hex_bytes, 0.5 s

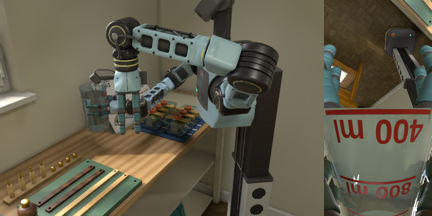R -321 583 1350, -97 1 24, -24 0 -97, 112, tips 19 -63 131, 19 65 130, -19 66 130, -19 -65 130. L -90 358 741, 0 100 0, -9 0 100, 112, tips 19 66 131, 19 -66 131, -19 -66 131, -19 66 131. Base. Camera 824, -1 41 91, 100 2 0

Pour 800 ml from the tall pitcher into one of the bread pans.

7E381F7D27D680A80722180080080080080080080080080080080080080A801803800800800000800800800800800800800800800800800800800800800
